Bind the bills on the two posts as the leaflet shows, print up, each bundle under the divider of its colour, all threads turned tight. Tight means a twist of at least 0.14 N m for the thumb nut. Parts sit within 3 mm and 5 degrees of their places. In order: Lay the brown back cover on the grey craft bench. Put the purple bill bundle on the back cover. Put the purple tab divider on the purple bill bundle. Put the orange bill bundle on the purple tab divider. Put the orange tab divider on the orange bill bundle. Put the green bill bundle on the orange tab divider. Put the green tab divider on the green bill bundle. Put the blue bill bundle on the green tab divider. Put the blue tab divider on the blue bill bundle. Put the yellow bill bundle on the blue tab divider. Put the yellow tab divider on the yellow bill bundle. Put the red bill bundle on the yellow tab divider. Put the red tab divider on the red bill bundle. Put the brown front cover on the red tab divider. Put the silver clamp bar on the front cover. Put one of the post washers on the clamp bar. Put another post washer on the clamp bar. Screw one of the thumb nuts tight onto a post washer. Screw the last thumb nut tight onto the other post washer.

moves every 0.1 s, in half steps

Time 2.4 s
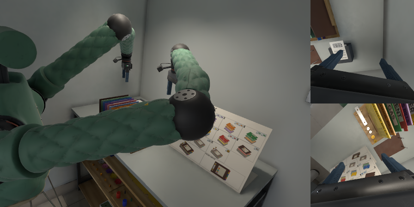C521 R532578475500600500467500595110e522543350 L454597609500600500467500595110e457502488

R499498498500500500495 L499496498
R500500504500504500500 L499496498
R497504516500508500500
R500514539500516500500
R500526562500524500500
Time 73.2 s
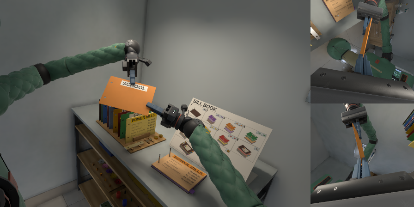C521 R500576439409473532499578562002e578614301 L482561457515562423502422437001e356570497

hold
L500496496499500498513
hold
hold
hold
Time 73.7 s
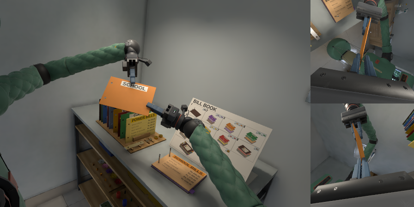C521 R500576439409473532499578562001e578614301 L482561457515562423501422438014e356570497

L499496498
L496488508
R500498496 L495480521
R508502493498502501500 L490470542503498501500
R520510486494506502500 L483470564507496502500
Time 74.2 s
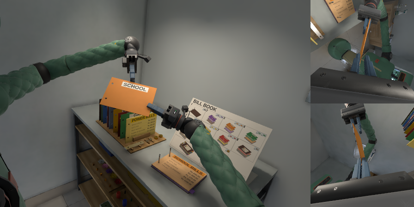C521 R501577439410473534499579561001e579614300 L481557464515563424502422437014e356569497

R538520475488512502500 L475500576516488503500
R555532464482516503500 L469534582526480505500e457490495
R569540457478518504500 L463552584530478506500
R577546454474520505500 L463554584532478505500
R581550453474522505500e511480404 L464560586532476505500
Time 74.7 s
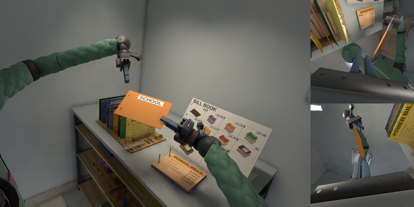C521 R518587429418479552505589544001e582612278 L472567487524579444518439422014e343566495

R579548455474522505500 L465556584530476506500
R582550452474524504500 L462558587532476505500
R582552452474522504500 L461556585532476505500
R582550452474522505500 L461554585532476505500
R579548453474522505500 L461554585532476505500
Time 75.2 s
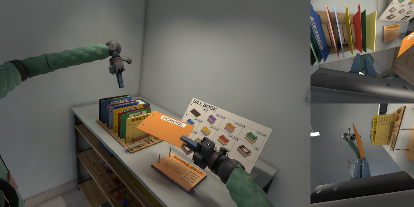C521 R540601417432491573508598520001e583604253 L462583511529592474538464415014e330568491

R580552451474522504500 L463554584532476505500e471500492
R578552452475522503500 L461554583530478506500
R573554456478520504500e495468453 L461552583530478506500
R562558462480516503500e496476465 L461552585532476505500
R545562472484512502500e496496482 L466546579529478504500
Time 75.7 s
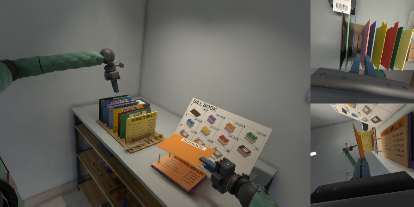C521 R559617406446506584506600497001e581595236 L451598534527596506558489419014e320568488

R525566482490508502500e495514493 L468542568525482504500
R512550491 L478530549520486503500
R505532496 L486516531513490501500
R501514497 L494504513507496502500
hold
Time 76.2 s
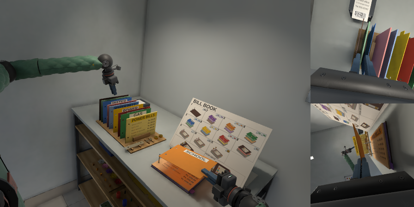C521 R562627405448508585506600494001e580598234 L447605544523595520565500424014e317569486

hold
L499496496
hold
hold
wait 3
R491498505 L503506497
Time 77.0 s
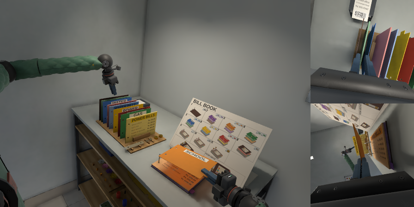C521 R562627405448508585506600494001e580598234 L447605544523595520565501424014e317569486

R485500510500502500500 L505516496
R478502517 L506520500499500498500
R477502517 L507518502
R477500517498500501500 L508526504
R483502513 L510534505
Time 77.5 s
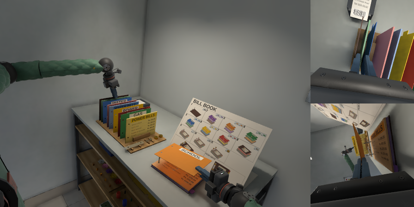C521 R556628410449509585506600493001e581600238 L448611545524595520565500424014e318571487

R489506506 L508532504
R496516500499502498500 L507522502
R499528498497502497500 L504506500
R499536496497500497500 L501498497
R499536498496500495500
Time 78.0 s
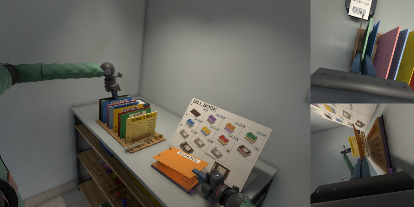C521 R555634411449512585507599491001e581601240 L450617546524595520565500424014e319572487

R499534498496500495500
R499518498
hold
hold
R499496498500500500537 L499496496502500499486
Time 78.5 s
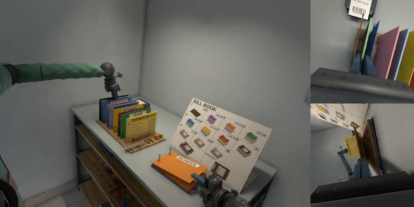C521 R555639411450514585509599489001e581602241 L450617546524595520565500424014e319572487

hold
L499496498
hold
hold
hold
R500498496 L501494497
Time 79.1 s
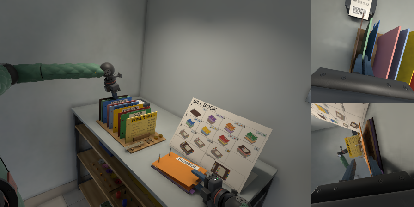C521 R555639411450514585509599489038e581602241 L450617546524595521565500424004e319572487

R508496486 L501484497
R517494477 L499468498
R529488459 L499440496
R537478450 L500418496
R534446449e498464467 L500398496
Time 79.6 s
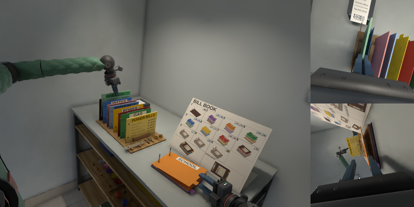C521 R562636402450515585509599489038e580599234 L450604546524595521565500424004e320570487

R522416462502498499500e502452471 L500392496
R497400486510492498500e505470496 L499390498
R472404511518484497500 L500390496498500501500
R447416535525478497500 L507396480494504500500
R437434547527476498500 L517410460489508498500
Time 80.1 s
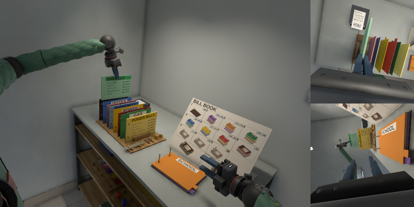C521 R556613404440504580512599504038e581594233 L451576543525595517563497423004e325564489

R430440552530476500500 L526438433482514496500e534482511
R427440551530476500500e511544588 L534464408475520496500
R428440548529476498500 L535482399473522495500
R428438548531476497487 L536484397470524494500
R428444548529476498500 L534490397470524494500
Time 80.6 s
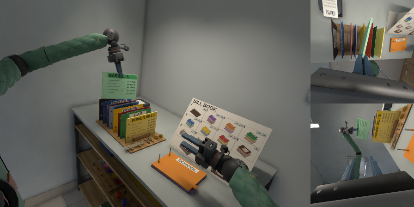C521 R537598418423486563510594533028e583604255 L460569520529595489547476415004e330562491

R431442549529476498500 L537488399470522494500
R431442549529476498500 L537486399470522494500
R431444545527476498500e493524614 L536486397471522496500
R434444542527476498500e491516612 L537484394470524494500
R445454536525480497500 L535486399470524494500
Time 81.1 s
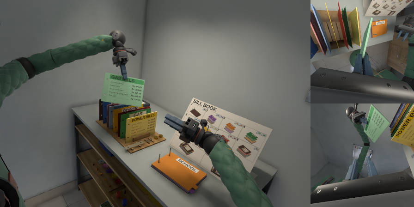C521 R519584431411475539502583556025e582611282 L470566494528587459528452417004e338564493

R459464526518486497500 L534486397470524494500
R474476516511492500500 L535484395470522494500
R489486504504496500500 L535482395468522495500
L534484397469522497500e557518511
L530486410473520495500
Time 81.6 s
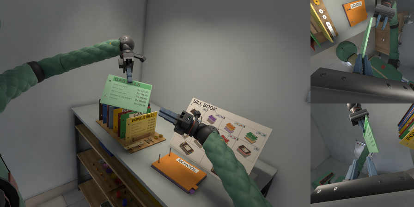C521 R514580435409473532499579562025e581612293 L479562468520571432509430429004e349568496

L527486419476518494500
L519490442482514496500
L511492462489510498500
L506494481494504500500
hold
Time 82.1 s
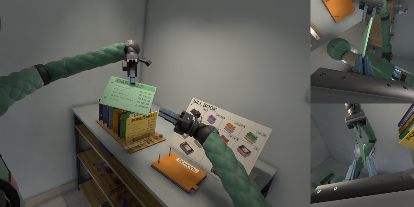C521 R514580435409473532499579562025e581612293 L483561457515562423502422438004e356571497

hold
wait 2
R488494502
R473490508 L499496496
R454484513
R444480517
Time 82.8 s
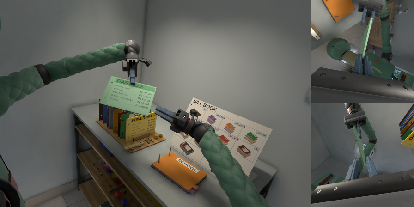C521 R508578437409473532499579562025e580613296 L482561457515562423502422438004e356571497

R450482515503500501500e491500538
R465486509e492500529
R484490502e494502519
Re496504512
hold
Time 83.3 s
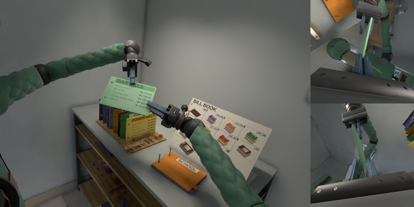C521 R501576439409473532498578563025e579612301 L482561457515562423502422438004e356571497

R499496496500500500475
R499498496
hold
hold
L500496496499500498510
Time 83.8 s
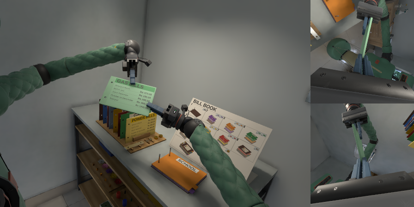C521 R500576439409472532498578563004e579612301 L482561457515562423502422438004e356571497

hold
hold
hold
L499496498
L498490507
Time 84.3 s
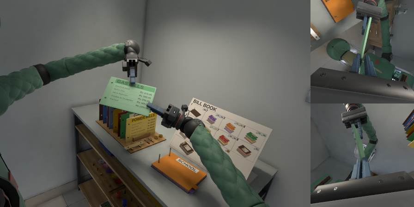C521 R501576439409473532499578562004e579612301 L482561457515561423501422438014e356571497

R501496497 L496480518
R508502493498502501500 L491470540503498501500
R518510487494506502500 L491470557507494502500
R538520475486512503500 L496500553516488503500
R555532464481516505500 L503536542525480504500
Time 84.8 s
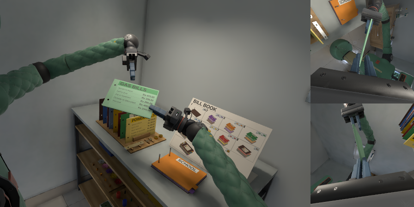C521 R505579437411474538501581558004e580612294 L481557469518566427505425434014e355568497

R569542457478520504500 L506554532530478506500
R577548454476522505500 L504556535532476505500
R581548453474522505500 L505556537532476505500
R579550453472522506500e507476412 L504558535529476504500
R579552453472522506500 L503556537529476504500
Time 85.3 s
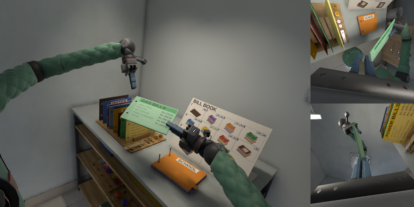C521 R525592426422482560506593537004e583608268 L483573478528583452524446420014e348568496

R579550453474522505500 L503556537529476504500
R578550452474522505500 L504554535530476506500
R580550451474524504500 L503554535532476505500
R582552450474524504500 L503554535532476505500e498496501
R580552451474522505500 L501554536529476504500e500500500
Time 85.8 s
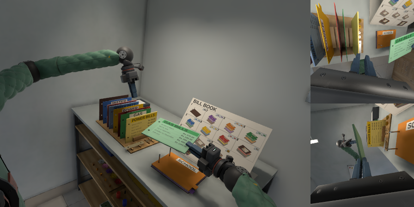C521 R546606414437496578508599511004e583599245 L483588489531594483544470416014e344567495

R573558456476520505500 L501552538529476504500
R561560462480518503500e494482466 L501552538529478504500
R543564473486512503500e496494482 L502548533527480505500
R526564484492508501500e495516498 L500542530525480504500
R510550492496504501500e496524506 L499530520518486504500
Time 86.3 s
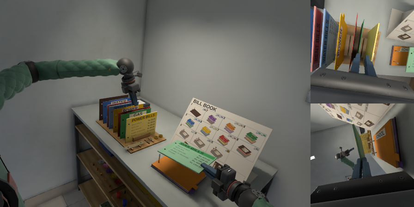C521 R561623406448508585505600494004e581595234 L484602498527595513562493422014e344568495

R502530495 L498518511511492502500
R499512498
R497502499 L496498501502498499500
L497496499
hold
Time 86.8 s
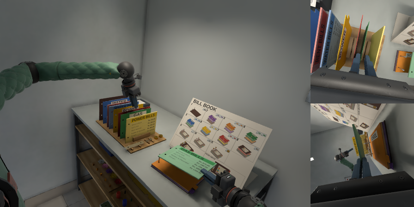C521 R561628405449508586505600493004e580597234 L484605500526595519565497424014e344569495

hold
hold
R489498511 L503506501
R478498521502500499500 L503516503501500502500
R472500528502498499500 L504520505
R475500524 L504520505
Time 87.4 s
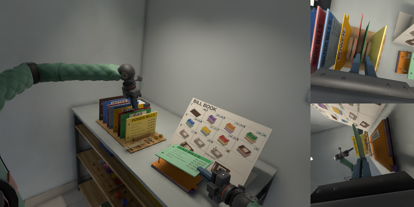C521 R557628409449508585505600493004e581599238 L485608501525595519565498424014e345570495

R483506513 L506528504
R493512503499500498500 L508534504
R497524499499500496500 L508532504
R499532498498500494500 L507522502
R499534498496500495500 L504510500
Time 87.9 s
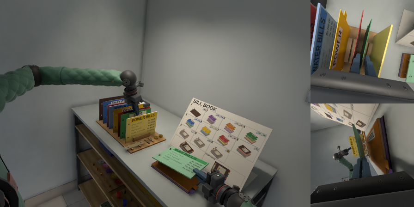C521 R555634411448511585508599492004e581601241 L487616502525595519565498424014e347573495

R499530498497500497500
R497516499
hold
hold
R499496498500500500500
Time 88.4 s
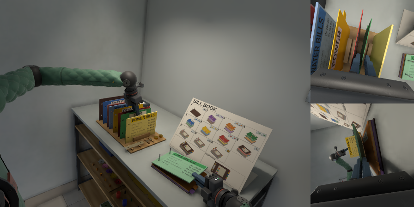C521 R555639411449513585509599490004e581601241 L487617503525595519565498424014e347573495

hold
R500496500500500500535 L497496499500502500486
hold
hold
L499498498
